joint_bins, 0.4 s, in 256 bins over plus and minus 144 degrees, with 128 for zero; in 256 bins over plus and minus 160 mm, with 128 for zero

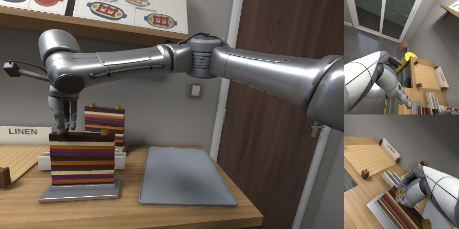R joints 99 37 -90 94 65 -80 99, 740 -28 214, 0 0 -100, 96 -29 0, 14, tips 16 36 134, 25 67 135, 6 66 136, -11 61 131. L joints 93 82 -59 125 -108 88 -22, 575 229 370, 64 -49 -59, -36 -87 33, 104, tips 9 10 133, 25 -112 135, 7 -113 135, -11 -113 131. Torso joints 717. Base. Camera 195 89 386, 66 -72 -21, -72 -69 9

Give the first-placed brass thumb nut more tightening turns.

130 119 128 115 137 111 150 0 128 128 128 128 127 128 128 127 128 128 127 128 128 128 128 128 128 128 128 255 128 128 128 128 128 128 128 128 128 128 128 128 128 128 128 128
